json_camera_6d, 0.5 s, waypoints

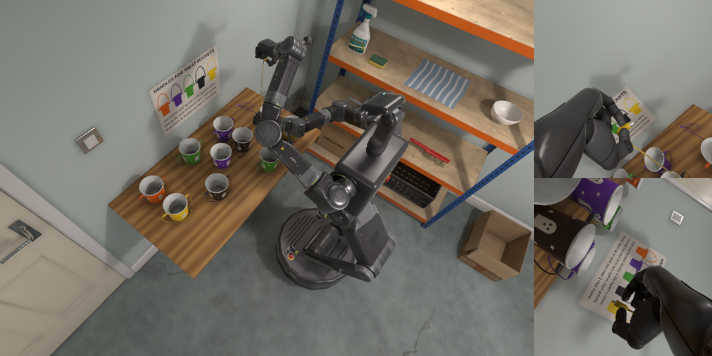R -41 -312 1501, -48 -66 58, -88 38 -30, 4, tips 18 33 107, 18 61 108, 6 44 74, -10 40 66, -22 39 60. L -9 -482 1243, -26 28 92, 59 80 -8, 0, tips 18 -36 107, 19 -54 108, 7 -45 63, -10 -43 56, -22 -42 51. Base. Camera 2143, 7 -52 -85
{"right": {"position": [-0.041, -0.312, 1.501], "rotation": [0.024, 0.652, 0.757, -0.876, 0.378, -0.298], "gripper": 0.004, "thumb": [0.018, 0.033, 0.107], "index": [0.018, 0.061, 0.108], "middle": [0.006, 0.044, 0.074], "ring": [-0.010, 0.040, 0.066], "little": [-0.022, 0.039, 0.060]}, "left": {"position": [-0.009, -0.482, 1.243], "rotation": [0.761, -0.528, 0.376, 0.594, 0.801, -0.077], "gripper": 0.000, "thumb": [0.018, -0.036, 0.107], "index": [0.019, -0.054, 0.108], "middle": [0.007, -0.045, 0.063], "ring": [-0.010, -0.043, 0.056], "little": [-0.022, -0.042, 0.051]}, "base": [0.000, 0.000, 0.000]}

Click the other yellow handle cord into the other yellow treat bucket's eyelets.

{"right": {"position": [-0.044, -0.316, 1.505], "rotation": [0.024, 0.653, 0.757, -0.876, 0.379, -0.299], "gripper": 0.004, "thumb": [0.018, 0.033, 0.106], "index": [0.018, 0.060, 0.108], "middle": [0.006, 0.044, 0.074], "ring": [-0.010, 0.040, 0.066], "little": [-0.021, 0.039, 0.060]}, "left": {"position": [-0.009, -0.482, 1.243], "rotation": [0.763, -0.527, 0.375, 0.592, 0.802, -0.079], "gripper": 0.000, "thumb": [0.018, -0.045, 0.103], "index": [0.022, -0.041, 0.098], "middle": [0.007, -0.045, 0.064], "ring": [-0.010, -0.043, 0.056], "little": [-0.021, -0.041, 0.052]}, "base": [0.000, 0.000, 0.000]}
